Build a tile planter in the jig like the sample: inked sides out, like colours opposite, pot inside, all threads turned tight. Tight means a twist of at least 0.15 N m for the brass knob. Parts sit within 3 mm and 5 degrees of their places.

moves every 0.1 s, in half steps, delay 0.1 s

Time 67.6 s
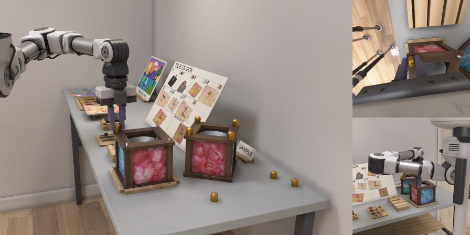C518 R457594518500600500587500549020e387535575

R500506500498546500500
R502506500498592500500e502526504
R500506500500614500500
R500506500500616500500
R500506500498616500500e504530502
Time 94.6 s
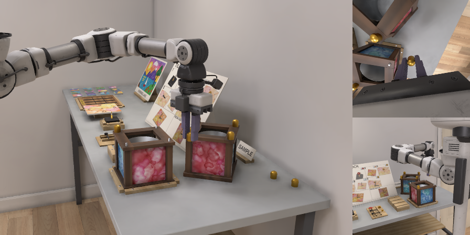C518 R510589489501600500577499437020e443533549

R460494535500392500500
R460498533500394500500e457480529
R462500533500398502500e459486527
R467502528500416502500
R476504519500438500500
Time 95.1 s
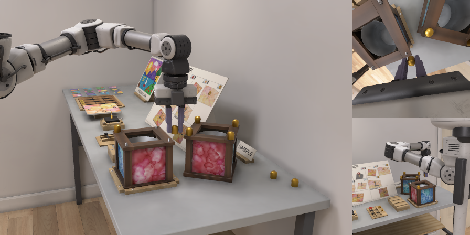C518 R499588498500600500597500526020e432527557

R487502510500464500500
hold
hold
hold
R500510496
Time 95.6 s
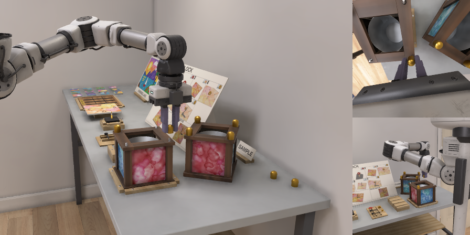C518 R497588500500600500589500546020e428525558

R497520494
R500522496
R500518498
R500516500
R500514500
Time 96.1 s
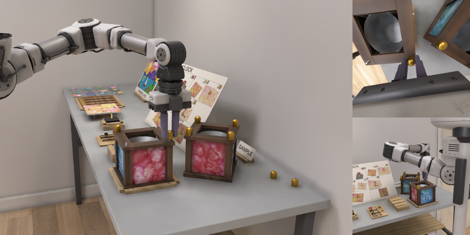C518 R497593499500600500589500546020e429527558

R500510500
hold
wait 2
R500506500500508500500
R500506500500546500500
R500506500498588500500
